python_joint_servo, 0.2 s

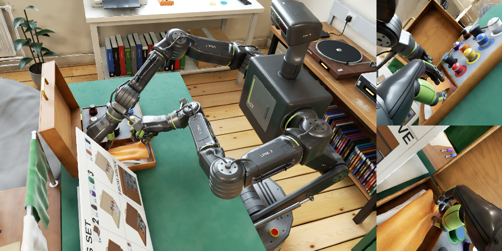R joints 106 11 -118 64 87 -46 38, 665 -39 816, 6 -11 -99, 94 35 2, 21, tips 15 29 124, 24 65 126, 6 65 125, -10 40 66, -21 39 60. L joints 87 16 -95 110 20 -83 83, 527 -50 826, 48 0 -88, -85 27 -46, 21, tips 15 -29 125, 24 -64 125, 6 -65 125, -10 -40 66, -22 -39 60. Torso joints 235. Base. Camera 650 708 1635, -27 -67 -69, -95 30 8
right.servo_j([1.855, 0.187, -2.062, 1.113, 1.510, -0.805, 0.668])
right.gripper.move(0.021)
right.move_thumb(0.015, 0.029, 0.124)
right.move_index(0.024, 0.065, 0.126)
right.move_middle(0.006, 0.065, 0.125)
right.move_ring(-0.010, 0.040, 0.066)
right.move_little(-0.021, 0.039, 0.060)
left.servo_j([1.516, 0.271, -1.654, 1.919, 0.345, -1.455, 1.453])
left.gripper.move(0.021)
left.move_thumb(0.015, -0.029, 0.125)
left.move_index(0.024, -0.064, 0.125)
left.move_middle(0.006, -0.065, 0.125)
left.move_ring(-0.010, -0.040, 0.066)
left.move_little(-0.022, -0.039, 0.060)
torso.move(0.235)
base.move(0.000, 0.000, 0.000)

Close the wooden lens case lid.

right.servo_j([1.855, 0.188, -2.057, 1.109, 1.516, -0.808, 0.656])
right.move_index(0.024, 0.065, 0.125)
right.move_middle(0.007, 0.065, 0.125)
left.servo_j([1.519, 0.273, -1.652, 1.924, 0.348, -1.454, 1.450])
left.move_index(0.024, -0.065, 0.125)
left.move_little(-0.021, -0.039, 0.060)
